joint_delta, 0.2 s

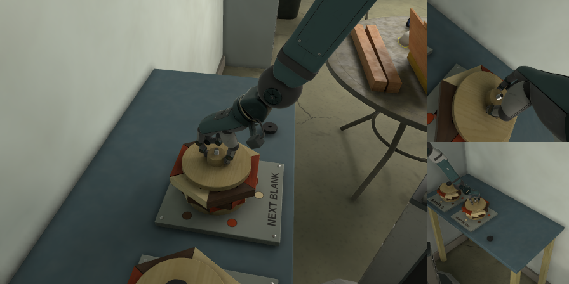R joints 74 34 122 -13 -3, 217 -490 130, -2 -2 -100, 32 -95 1, 20, tips 14 23 124, 15 71 124, 7 45 63. Torso joints 759. Base. Camera 590 -130 631, -53 -53 -66, -70 72 -1

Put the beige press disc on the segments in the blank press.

R499483506515500487t500504499i500496499m500500500 T499 B500500500
